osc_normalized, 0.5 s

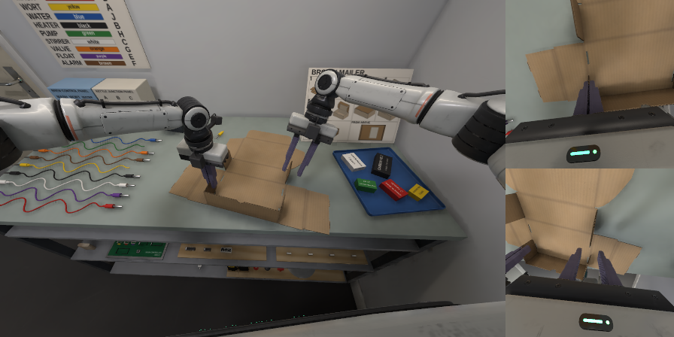R 509 -177 95, -27 30 -92, -38 -91 -18, 40. L 514 89 50, 0 0 -100, -37 -93 0, 2. Base. Head -6 48. Camera 148 -8 518, 66 -7 -74, -11 -99 0

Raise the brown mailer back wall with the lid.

[0.251, -0.147, 0.042, 0.023, -0.238, -0.036, 0.37, 0.000, 0.000, 0.000, 0.000, 0.000, 0.000, 1.00, 0.000, 0.000, 0.000, 0.000, 0.000]
